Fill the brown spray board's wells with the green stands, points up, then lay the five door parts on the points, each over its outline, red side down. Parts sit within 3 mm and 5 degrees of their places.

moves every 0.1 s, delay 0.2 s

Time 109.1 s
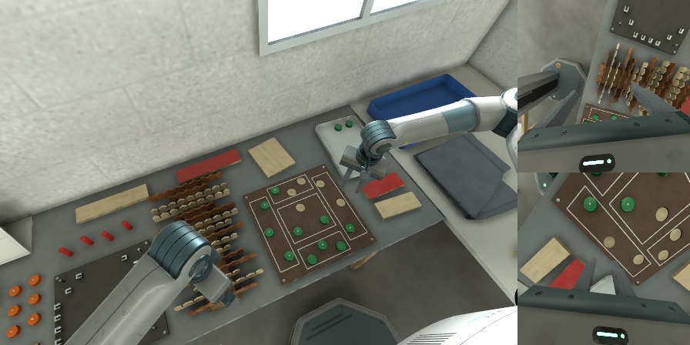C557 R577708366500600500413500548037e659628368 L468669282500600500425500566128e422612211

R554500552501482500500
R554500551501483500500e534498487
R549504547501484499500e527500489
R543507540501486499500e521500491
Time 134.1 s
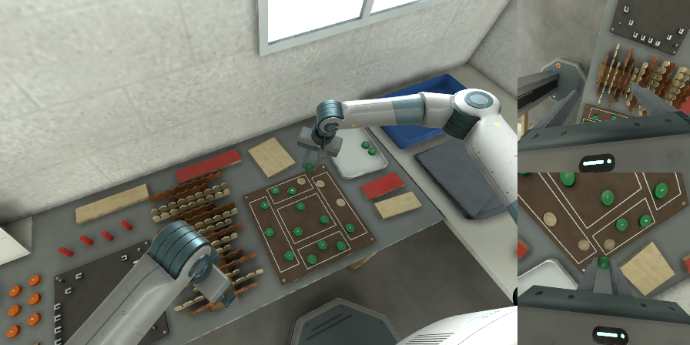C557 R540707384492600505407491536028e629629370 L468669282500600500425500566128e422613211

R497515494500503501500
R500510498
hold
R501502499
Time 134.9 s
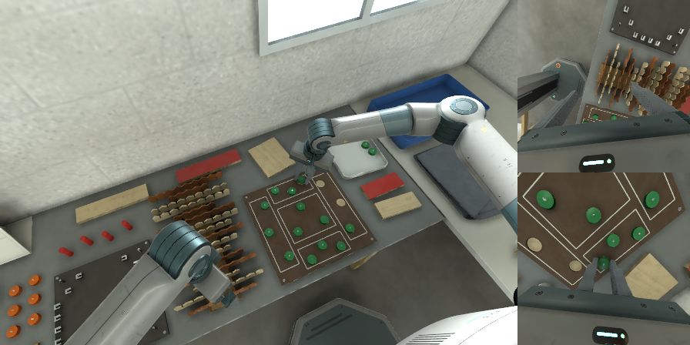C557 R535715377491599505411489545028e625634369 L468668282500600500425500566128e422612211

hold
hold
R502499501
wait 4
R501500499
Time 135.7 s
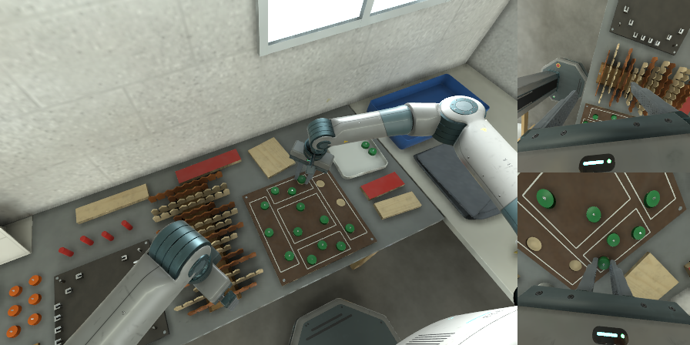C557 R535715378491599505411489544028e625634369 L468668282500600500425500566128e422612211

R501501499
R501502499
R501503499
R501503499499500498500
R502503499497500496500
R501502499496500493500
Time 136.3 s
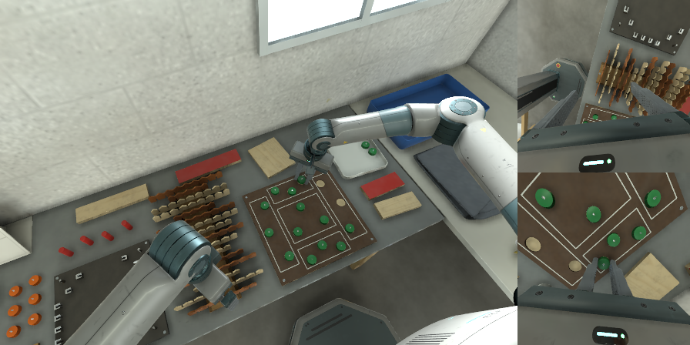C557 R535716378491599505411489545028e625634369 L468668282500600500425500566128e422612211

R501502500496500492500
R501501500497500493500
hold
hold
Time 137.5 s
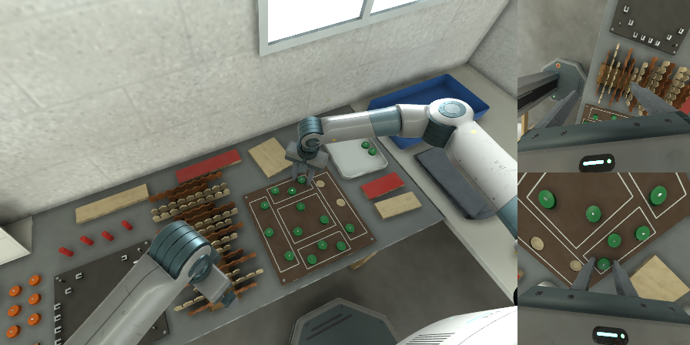C557 R535717378500600500411500545042e618634368 L468668282500600500425500566128e422612211

R501494499
R502488500500501500500
R506482502500505500500
R512478506500510500500
R523478512500516500500
R533480518500521501500
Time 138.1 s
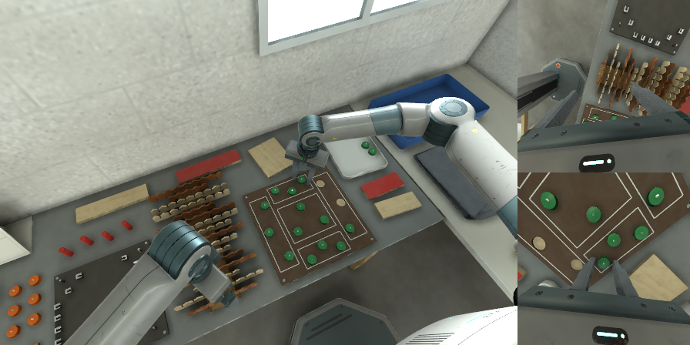C557 R535715378500600500411500546042e619633368 L468668282500600500425500566128e422612211

R542485523500524500500
R547491525500526500500
R549495526500526500500
R549498526500527500500
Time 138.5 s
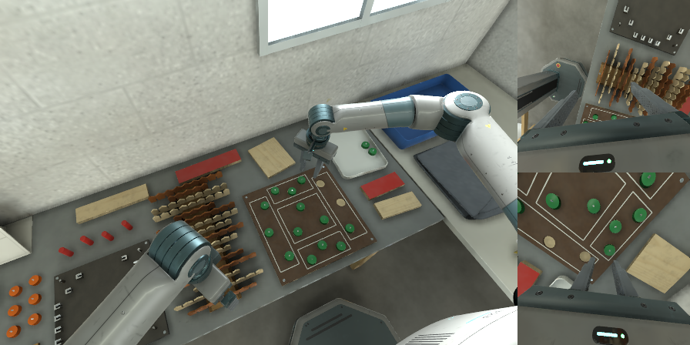C557 R543709383500600500422500562042e627630370 L468668282500600500425500566128e422612211

R549498527500527500500
R549499527500527500500
R550499527500526500500
R550499527500526500500e535497497
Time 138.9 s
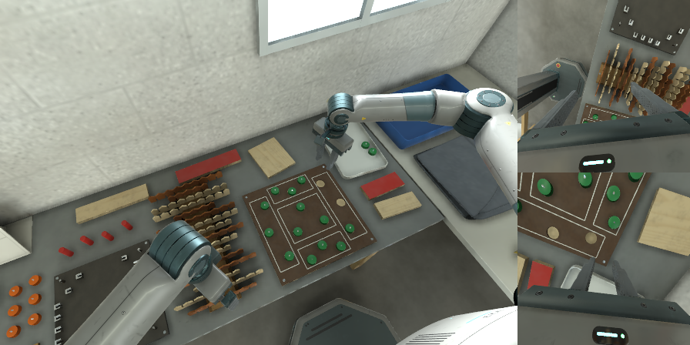C557 R558708391500600500442500582042e640629370 L468668282500600500425500566128e422612211

R550499527500526500500
R549499527500527500500
R549499526500527500500
R549499527500527500500
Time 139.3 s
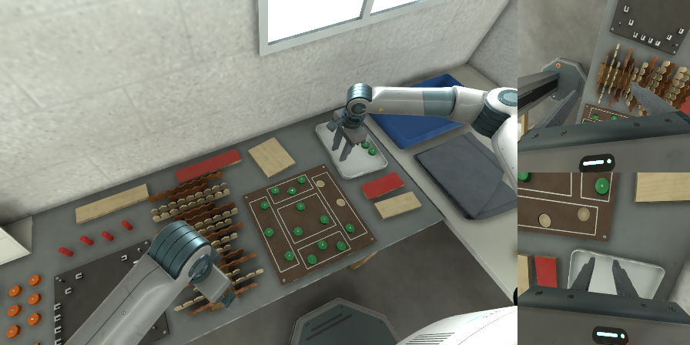C557 R574708401500600500471500596042e654628369 L468669282500600500425500566128e422613211

R549500527500527500500
R549501526500526500500
R545505524500525499500
R539508520501522499500
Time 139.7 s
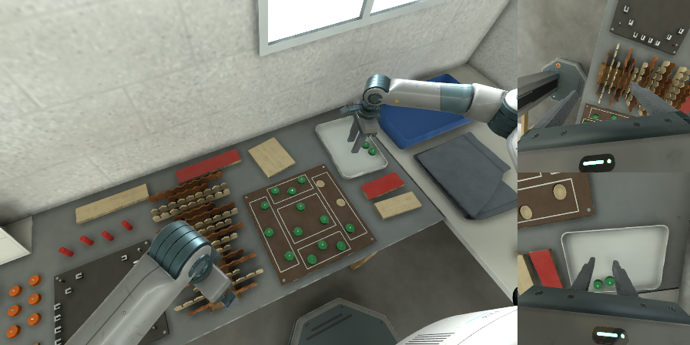C557 R587708409500600500496500600042e661628368 L468668282500600500425500566128e422613211

R527511514501516499500
R517511508501511500500
R508508504
hold
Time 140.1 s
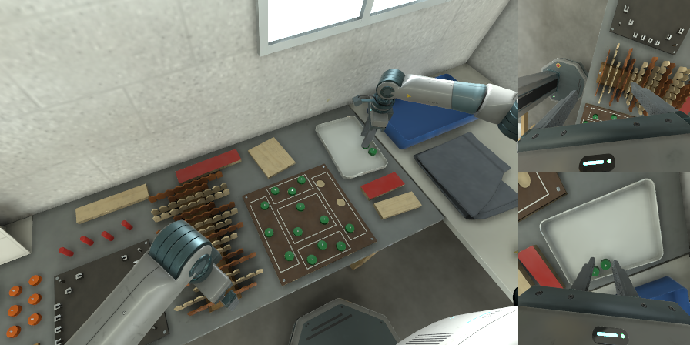C557 R600710416500600500521500598042e668630366 L468668282500600500425500566128e422613211

hold
hold
hold
hold
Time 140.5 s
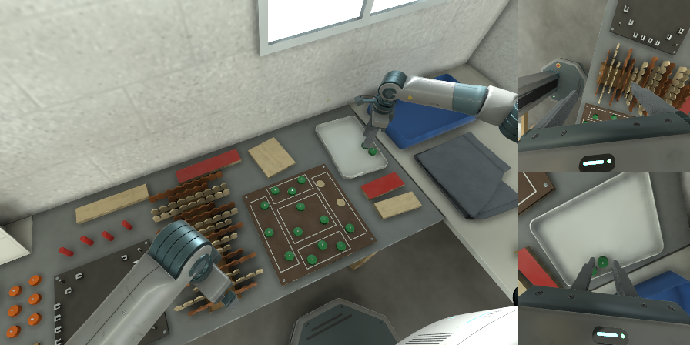C557 R602712417500600500525500597042e669631366 L468668282500600500425500566128e422613211

hold
R500500498
hold
hold
R500499499
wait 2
R501502499e495499501 Le500496503
R501506499
R501511499
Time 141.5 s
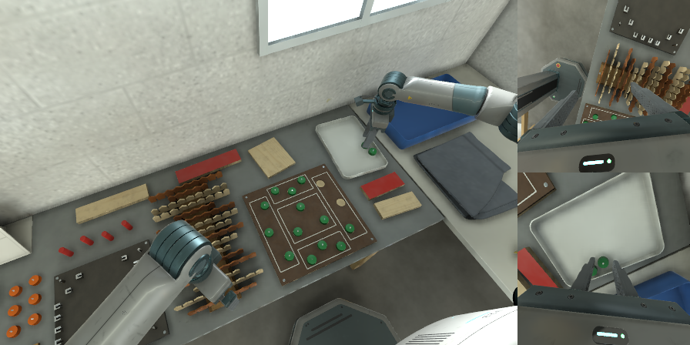C557 R601713417500600500525500597042e669631366 L468668282500600500425500566128e422613211

R501514499
R500512499
R501509499
R501505499
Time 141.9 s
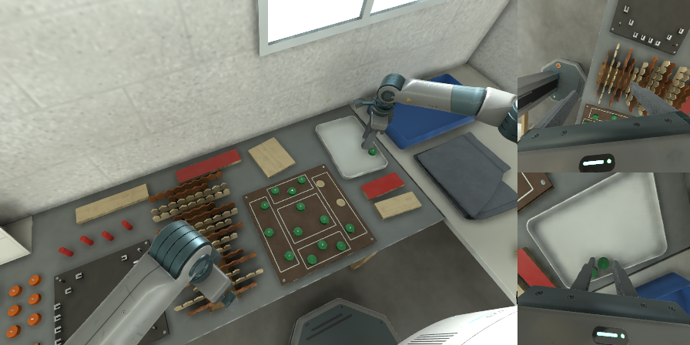C557 R601715417500600500525500597042e668631366 L468668282500600500425500566128e422612211

hold
hold
R500499499500500500476
hold
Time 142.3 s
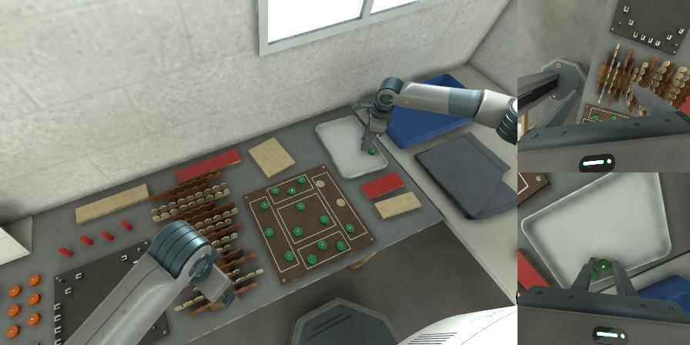C557 R601718417500600500525500597042e668633366 L468668282500600500425500566128e422612211

hold
hold
R501498500
R501493500
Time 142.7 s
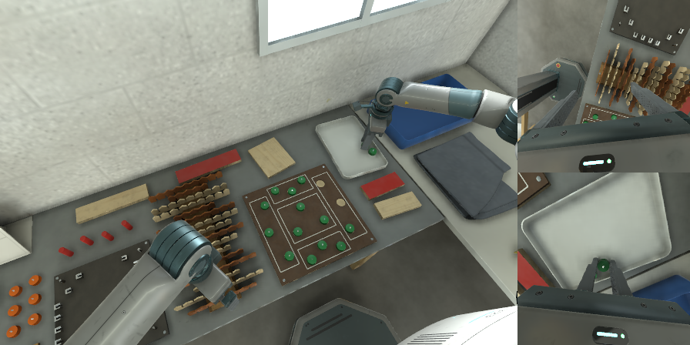C557 R601718417500600500525500597029e668633366 L468668282500600500425500566128e422612211

R501487499
R499481496
R497477491499500500500
R490474480
R482474467498500500500
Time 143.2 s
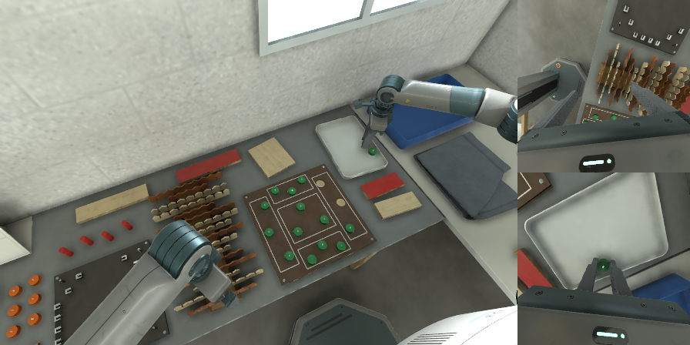C557 R601715417500600500525500597029e668631366 L468668282500600500425500566128e422612211

R474479454497500501500
R468487444
R465493439497500501500e491495503
R464497437497500501500
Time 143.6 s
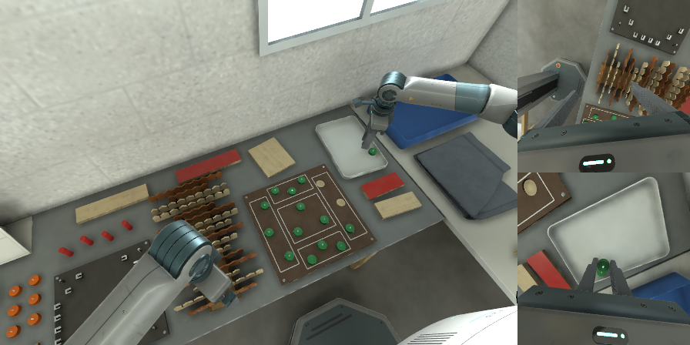C557 R597708409500600499525501597029e669628366 L468668282500600500425500566128e422612211

R464498436496500501500
R464499435496500501500
R464500435496500501500
R464500436
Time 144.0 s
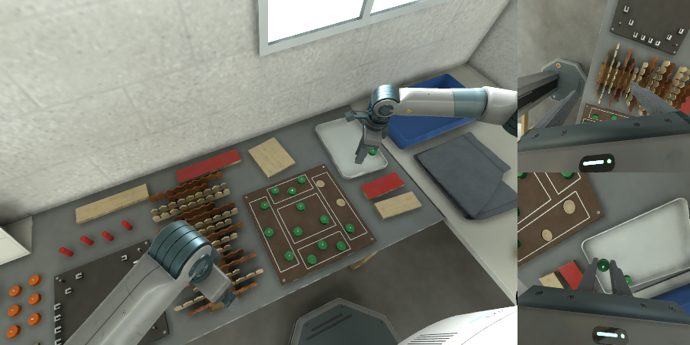C557 R586706390499600496525504597029e667627367 L468668282500600500425500566128e422612211

R465502437497500501500
R466505439497500501500
R472512449497500501500
R478519460497500501500
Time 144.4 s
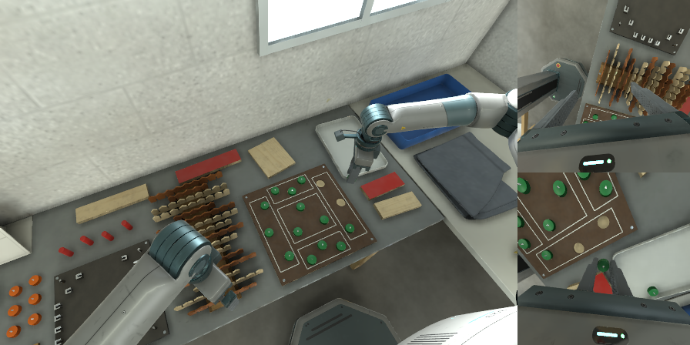C557 R575706370499600493525507596029e660628368 L468668282500600500425500566128e422612211

R487521475
R494518487e492509501
R499513495
R501509498
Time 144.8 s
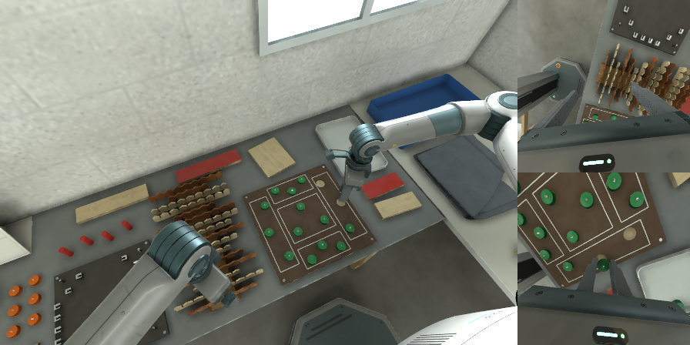C557 R567711356498600490525510596029e652632369 L468669282500600500425500566128e422612211

hold
R501502499
hold
hold
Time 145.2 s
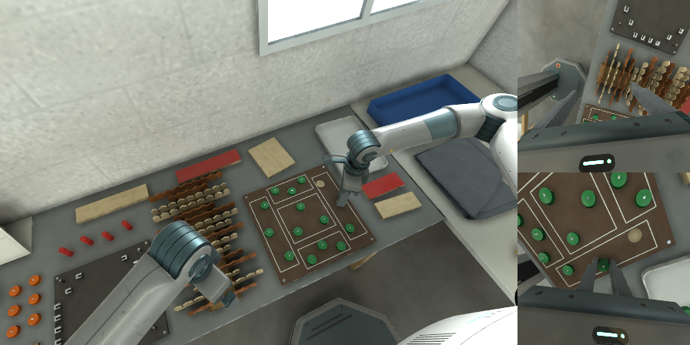C557 R566715355498599490525510596029e651633369 L468668282500600500425500566128e422612211

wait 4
R502499500
hold
hold
R501500500
R501501500
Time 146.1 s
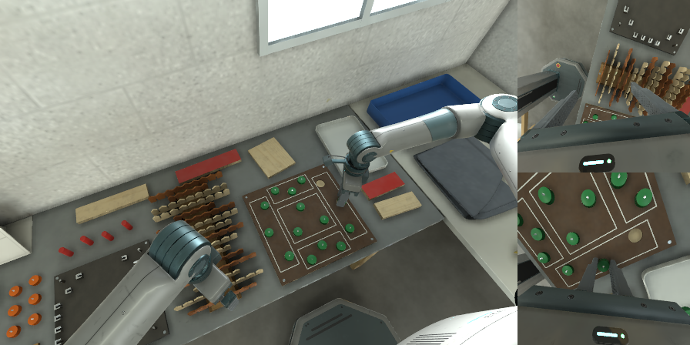C557 R566715355498599490525510596029e651633369 L468668282500600500425500566128e422612211

R500503500
R501504500
R501503500502500500500
R501503501505500499500
R501502500508500498500
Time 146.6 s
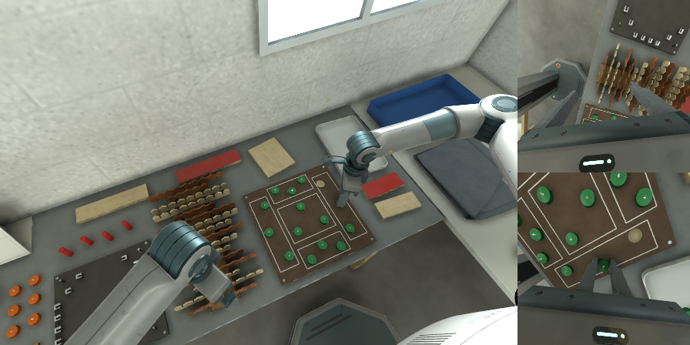C557 R566716355498599490525510596029e651634369 L468668282500600500425500566128e422612211

R501502499509500498500
R501502500507500498500
hold
R501500500
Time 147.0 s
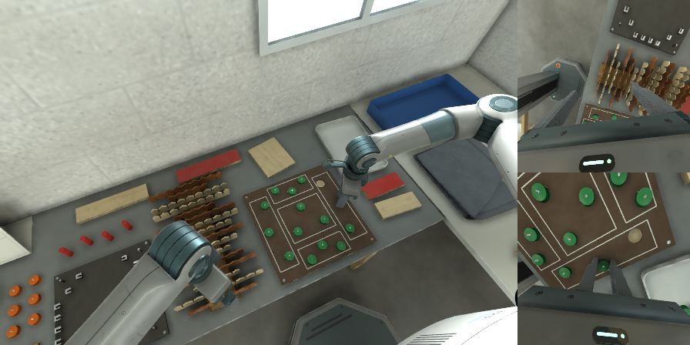C557 R566717355499600497525504597029e649633370 L468668282500600500425500566128e422612211

hold
hold
R501500500500500500514
hold
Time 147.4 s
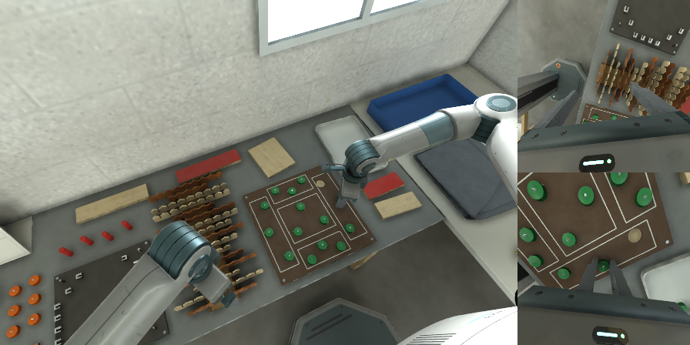C557 R566717355500600500525500597028e648633370 L468668282500600500425500566128e422612211

hold
hold
R501496498
R501492499
R503485502501499501500
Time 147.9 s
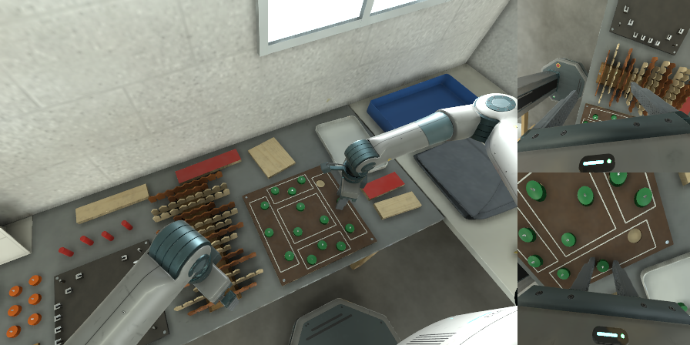C557 R566718356501600500525500597043e648633370 L468669282500600500425500566128e422612211

R507479507500497500500
R516476517500493500500
R526477530500490500500
R536483542500487500500
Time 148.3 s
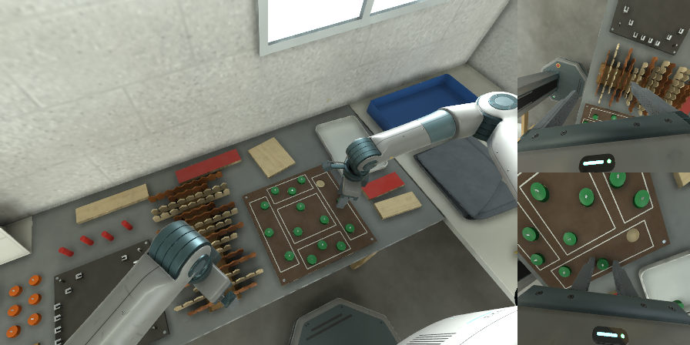C557 R567714356500600500524500597043e649631370 L468669282500600500425500566128e422612211

R542489551500486500500
R546494554500485500500e540494491
R547498556500485500500e539496490
R547499556501485500500e535497490
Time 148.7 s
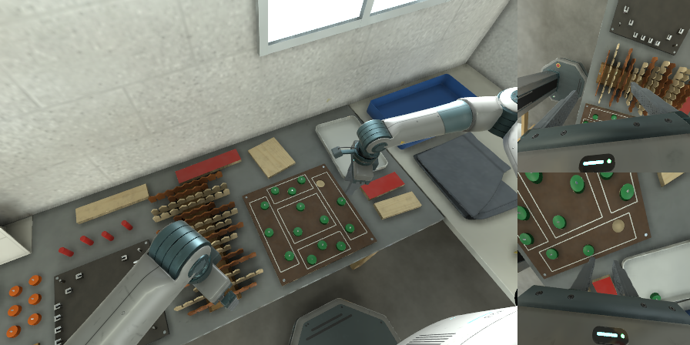C557 R575708367500600500513500599043e659628368 L468668282500600500425500566128e422612211

R547500557501484500500e530497491
R547500557501484500500
R547499557500484500500
R545501553500485500500
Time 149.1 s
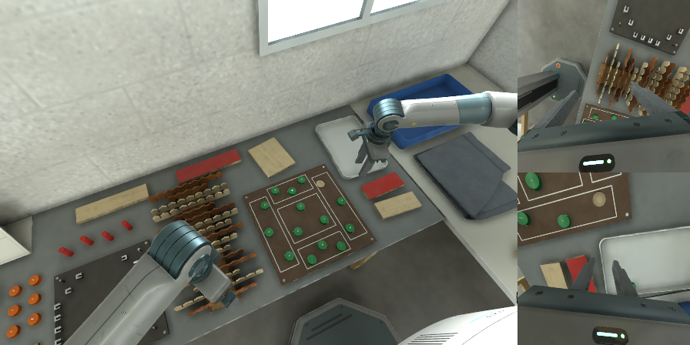C557 R589708385500600500496500600043e671626366 L468668282500600500425500566128e422612211

R540504548501487500500
R531509536501489500500
R520512523
R511511511
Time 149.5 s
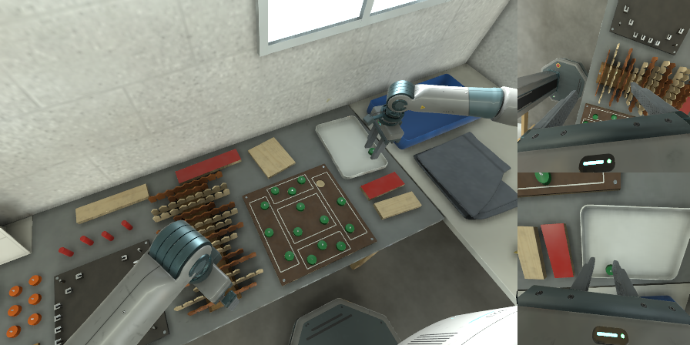C557 R602709402500600499480501598043e677627363 L468668282500600500425500566128e422612211

R505507505501498500500
hold
hold
hold
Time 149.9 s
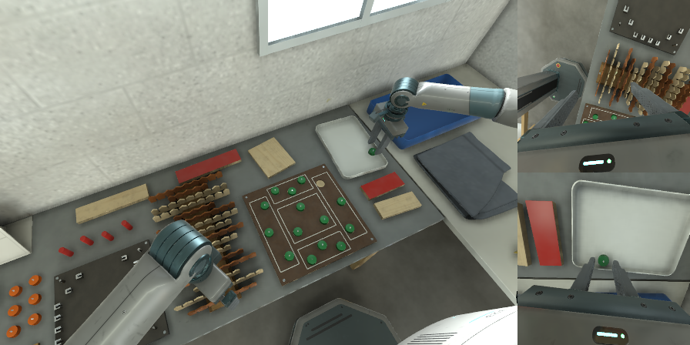C557 R607712408500600500474500597043e678629363 L468668282500600500425500566128e422612211

hold
hold
R500499499
R499499498
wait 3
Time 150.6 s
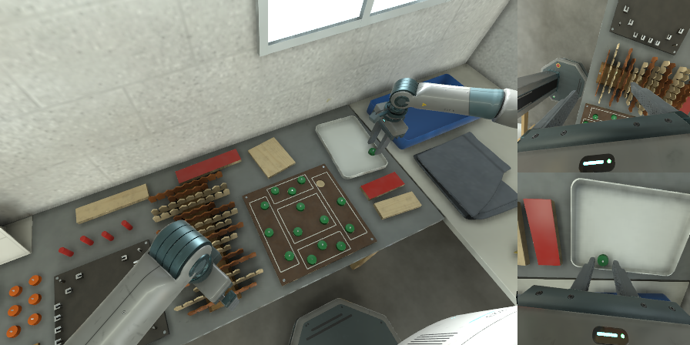C557 R607712408500600500474500596043e678629363 L468668282500600500425500566128e422612211

hold
R501503499
R501507499
R501511499
R501513499
R501512499
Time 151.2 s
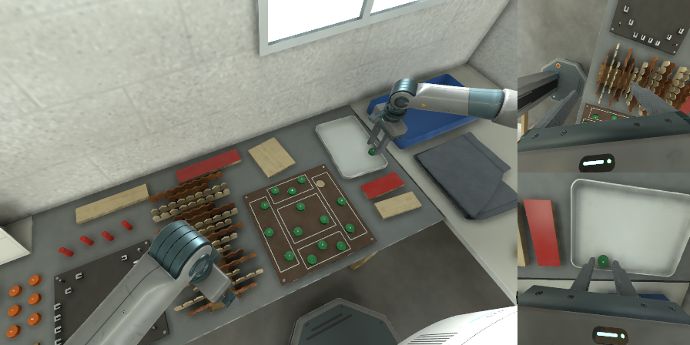C557 R607713408500600500474500596043e678629363 L468668282500600500425500566128e422612211

R500509499
R500505499500500500500
hold
hold
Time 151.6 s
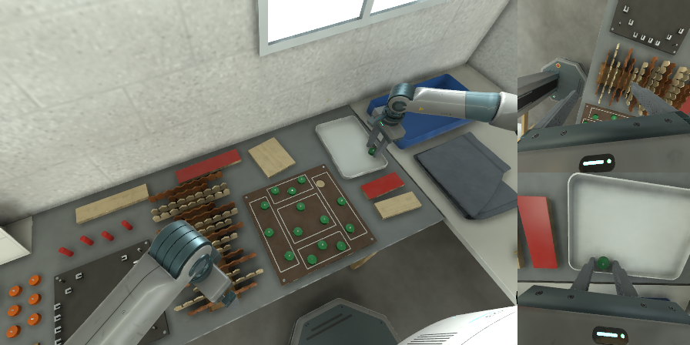C557 R607717408500600500474500596043e677631363 L468668282500600500425500566128e422612211

R501499499500500500476
hold
hold
hold
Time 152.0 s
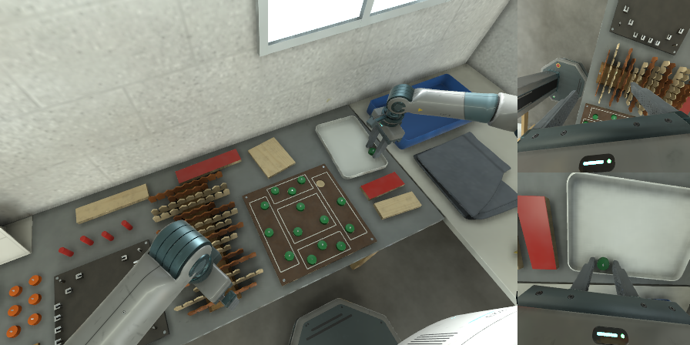C557 R607718408500600500474500596038e677631363 L468668282500600500425500566128e422612211

R500498499
R500493499
R500487498
R497479497
R492475494499500500500
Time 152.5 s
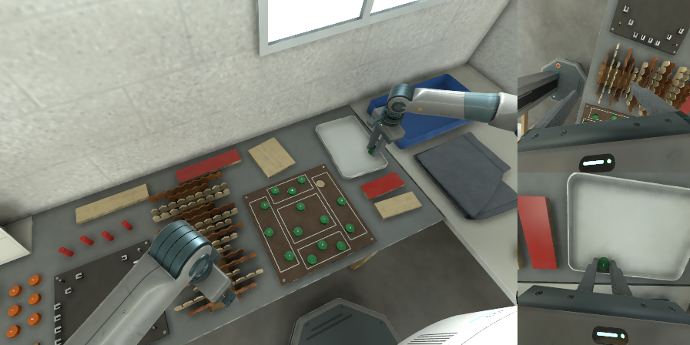C557 R607717408500600500474500596028e677631363 L468668282500600500425500566128e422612211

R479473486
R464474478498500499500e476486510
R450481469497500499500
R442487464497500499500
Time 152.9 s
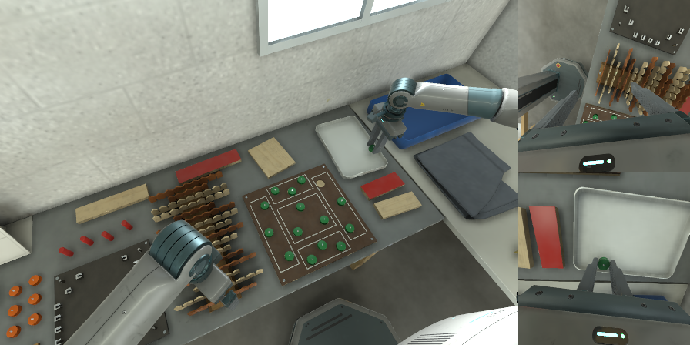C557 R604710406500600499474501597028e677628363 L468668282500600500425500566128e422612211

R437495461496500499500
R436497460
R435499460497500499500
R435499460497500500500
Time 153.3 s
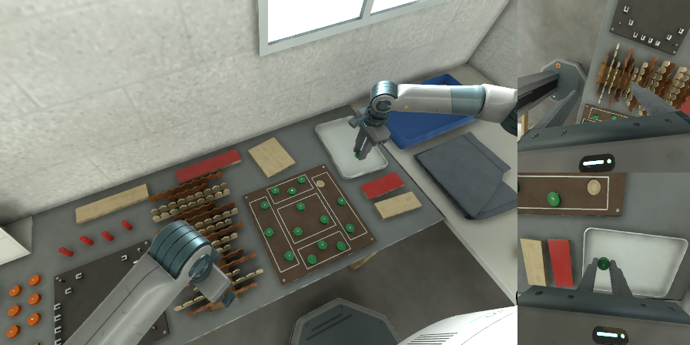C557 R586706395501600496474504596028e666626367 L468668282500600500425500566128e422612211

R435501460496500500500e441501508
R437503461e440503505
R446511466497500500500
R457518473498500500500
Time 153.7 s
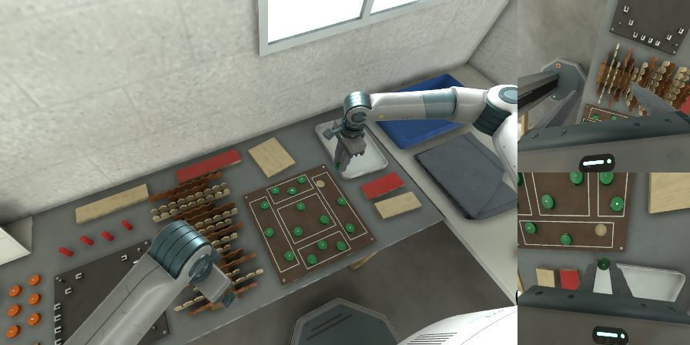C557 R566706383502600493474508596028e649627370 L468669282500600500425500567128e422612211

R473521482498500500500
R487519491
R496514496
R500510498
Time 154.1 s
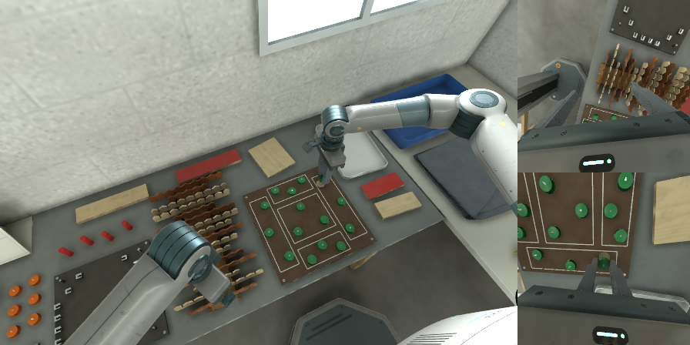C557 R553712375503599490474510596028e635629370 L468669282500600500425500566128e422612211

R501506499
hold
hold
hold
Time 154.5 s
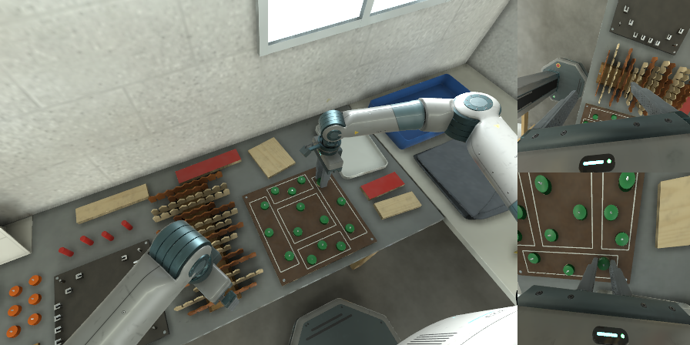C557 R552715374503599490474511596028e633632370 L468668282500600500425500567128e422612211

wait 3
R502499500
hold
hold
R501500499
R500501499
R500502499
R501503499
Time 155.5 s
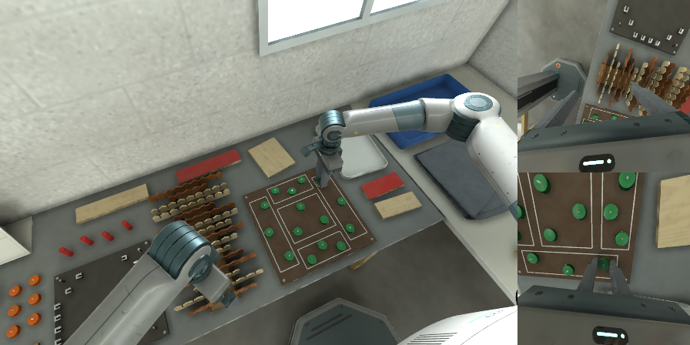C557 R552715374503599490474511596028e633632370 L468668282500600500425500566128e422612211

R501503500503500501500
R501503500505500501500
R501502500508500502500
R502502499509500502500
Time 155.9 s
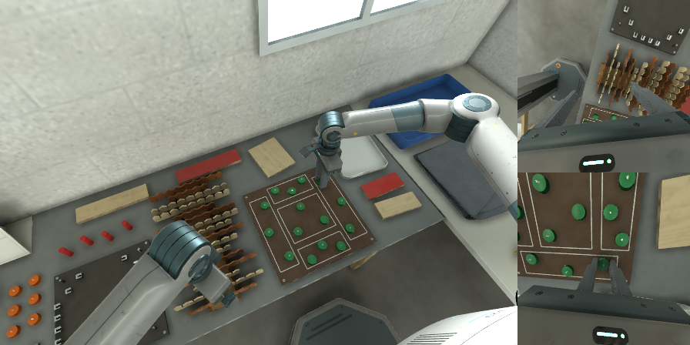C557 R552716374503599490474510596028e633632370 L468669282500600500425500566128e422612211

R501501499507500502500
R501500499
hold
hold
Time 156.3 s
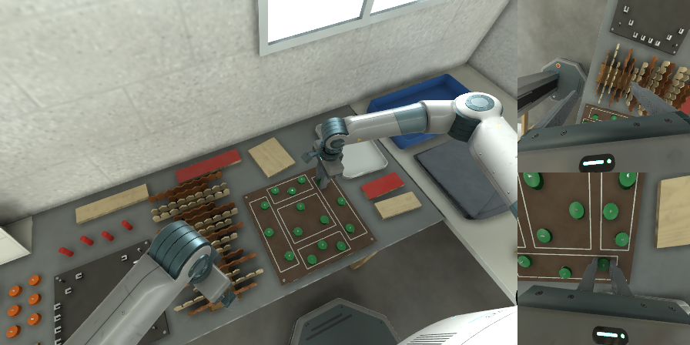C557 R552717374501600499474501597028e635632370 L468668282500600500425500566128e422612211

hold
R501499499500500500514
hold
hold
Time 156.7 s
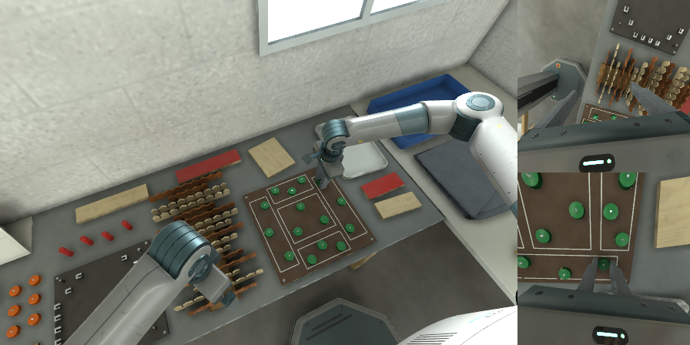C557 R552717374500600500474500597029e635632370 L468668282500600500425500566128e422612211

hold
R501497499
R501492499
R501483499
R502473500
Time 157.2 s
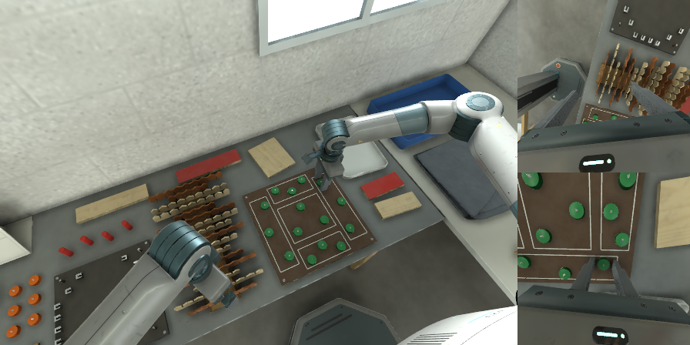C557 R552717374501600500474500597042e635632370 L468668282500600500425500566128e422612211

R502464500
R501458500
R501459499
R501467499
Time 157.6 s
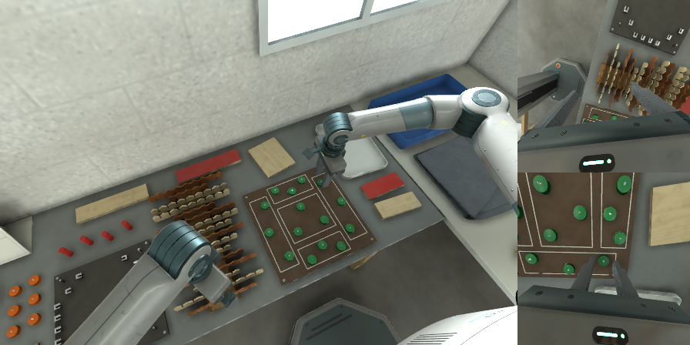C557 R552708374500600500474500597042e636626370 L468668282500600500425500566128e422612211

R502477499
hold
hold
hold
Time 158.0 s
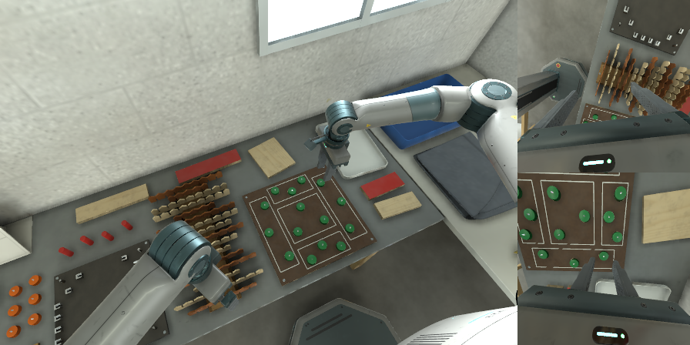C557 R552699374500600500474500597042e636622370 L468668282500600500425500566128e422612211

hold
B500501499
B503508490
B507520473
B513534455
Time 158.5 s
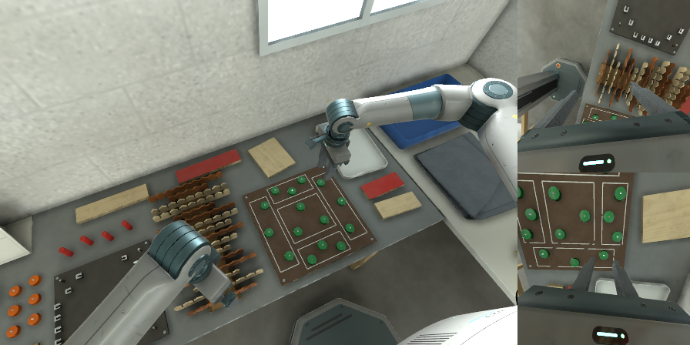C557 R552699374500600500474500597042e636622370 L468668282500600500425500567128e422612211

B517544442
B519549437
B519548438
B516541447
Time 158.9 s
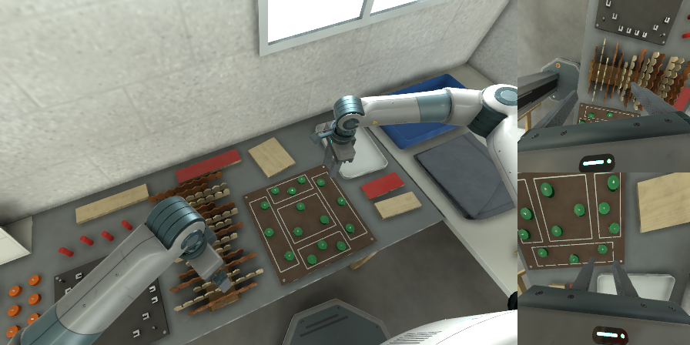C557 R557699377500600500485500599042e640622364 L463668295500600500433499574128e409612230

B511529461
B505514480
hold
hold
